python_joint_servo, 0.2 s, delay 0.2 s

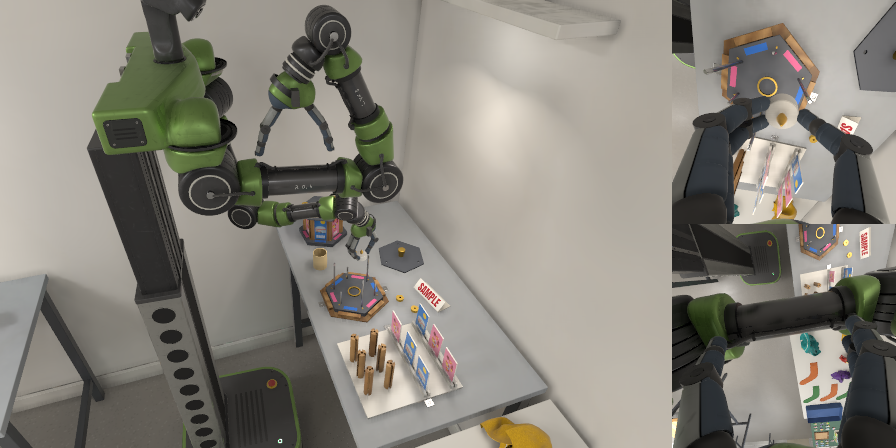R joints -2 76 130 -2 114 1, 268 -211 1612, 0 0 -100, 100 0 0, 126, tips 0 -75 146, 12 74 147, -12 74 147. L joints -26 6 102 -26 -77 -139, 524 60 1038, 0 0 -100, 96 28 0, 29, tips 0 23 145, 12 -23 146, -12 -23 146. Torso joints 822. Base. Camera 151 -1021 2020, 20 77 -60, 97 -24 1
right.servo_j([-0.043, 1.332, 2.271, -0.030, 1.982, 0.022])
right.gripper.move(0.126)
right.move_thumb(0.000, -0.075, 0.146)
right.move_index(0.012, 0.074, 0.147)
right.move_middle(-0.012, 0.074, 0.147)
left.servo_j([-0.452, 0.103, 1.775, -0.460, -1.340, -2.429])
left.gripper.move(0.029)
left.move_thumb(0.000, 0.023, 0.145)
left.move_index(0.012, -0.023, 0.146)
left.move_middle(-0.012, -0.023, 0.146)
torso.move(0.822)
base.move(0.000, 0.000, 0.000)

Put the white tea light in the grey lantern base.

right.servo_j([-0.044, 1.331, 2.270, -0.030, 1.984, 0.022])
left.servo_j([-0.529, 0.081, 1.792, -0.477, -1.359, -2.380])
left.gripper.move(0.014)
left.move_thumb(0.000, 0.015, 0.142)
left.move_index(0.012, -0.016, 0.144)
left.move_middle(-0.012, -0.016, 0.144)
